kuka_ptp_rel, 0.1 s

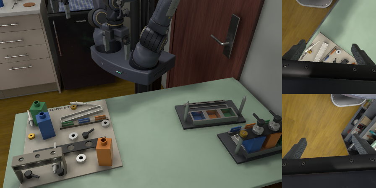R joints 20 -22 18 115 -13 86 -2, 251 -279 305, 0 0 -100, 0 100 0, 110. L joints 16 -5 32 113 -17 77 21, 318 202 268, 0 0 -100, 0 100 0, 110. Torso joints 532. Base. Camera 962 878 775, -60 -50 -62, -65 76 1

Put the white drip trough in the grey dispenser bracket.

SET_base({forward 6.3, left -4.3, turn_left -2.82})
